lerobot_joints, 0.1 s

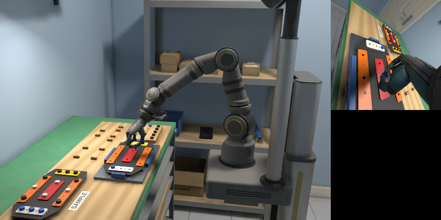R joints 24 8 27 120 41 31 -75, 462 93 74, 0 -1 -100, 71 70 0, 5, tips 15 26 91, 15 50 92, 5 38 53. Torso joints 496. Base. Camera 155 1283 608, 15 -94 -30, -99 -16 1
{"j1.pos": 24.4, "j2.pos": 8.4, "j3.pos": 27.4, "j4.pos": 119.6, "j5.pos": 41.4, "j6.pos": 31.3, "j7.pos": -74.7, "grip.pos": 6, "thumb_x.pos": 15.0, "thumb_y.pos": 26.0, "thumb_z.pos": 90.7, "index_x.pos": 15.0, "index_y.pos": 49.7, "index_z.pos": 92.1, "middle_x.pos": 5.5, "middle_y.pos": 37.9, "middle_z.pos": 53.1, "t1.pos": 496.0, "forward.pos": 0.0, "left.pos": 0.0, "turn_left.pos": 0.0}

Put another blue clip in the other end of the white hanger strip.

{"j1.pos": 16.3, "j2.pos": 9.2, "j3.pos": 29.5, "j4.pos": 119.1, "j5.pos": 36.1, "j6.pos": 25.2, "j7.pos": -62.4, "grip.pos": 0, "thumb_x.pos": 15.6, "thumb_y.pos": 33.9, "thumb_z.pos": 87.2, "index_x.pos": 16.1, "index_y.pos": 42.0, "index_z.pos": 88.4, "middle_x.pos": 5.5, "middle_y.pos": 37.9, "middle_z.pos": 53.1, "t1.pos": 496.0, "forward.pos": 0.0, "left.pos": -0.1, "turn_left.pos": 0.0}
